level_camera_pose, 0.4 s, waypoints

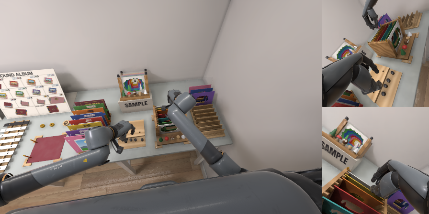R 60 598 446, -6 99 14, -15 -14 98, 8, tips 16 35 123, 25 60 125, 6 60 124, -13 42 58. L -169 638 264, 1 100 0, -45 0 -89, 12, tips 17 -26 123, 25 -67 124, 6 -43 74, -13 -40 66. Base. Head -8 55. Camera 776, 0 82 57, 100 0 0
R515650361494599514485486598008t500500500i500500500m500500500r500500500 L458660316501600500455500411012t500500500i500500500m500500500r500500500 B500500500 E500500

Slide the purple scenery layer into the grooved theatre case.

R546646380503598481486519597013t501497501i500502500m500502500r500499508 Lr500500499
